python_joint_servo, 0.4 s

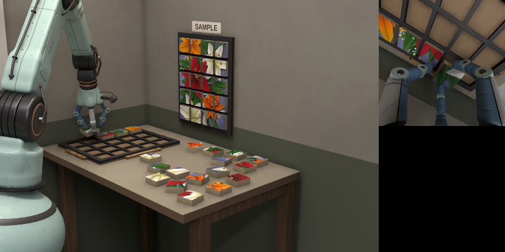R joints -40 24 104 -10 32 -132, 390 352 61, 15 15 -98, -99 3 -15, 49, tips 0 -30 145, 31 15 146, -31 15 146. Torso joints 208. Base. Camera -568 -1231 542, 64 72 -26, 75 -67 -1
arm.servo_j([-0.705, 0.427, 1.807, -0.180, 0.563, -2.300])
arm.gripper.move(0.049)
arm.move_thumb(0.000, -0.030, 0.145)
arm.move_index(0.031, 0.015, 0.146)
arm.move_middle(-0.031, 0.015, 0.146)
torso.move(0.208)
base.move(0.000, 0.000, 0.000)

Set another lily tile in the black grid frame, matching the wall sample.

arm.servo_j([-0.700, 0.435, 1.814, -0.177, 0.546, -2.313])
arm.gripper.move(0.035)
arm.move_thumb(0.000, -0.029, 0.145)
arm.move_index(0.023, 0.013, 0.145)
arm.move_middle(-0.024, 0.013, 0.144)
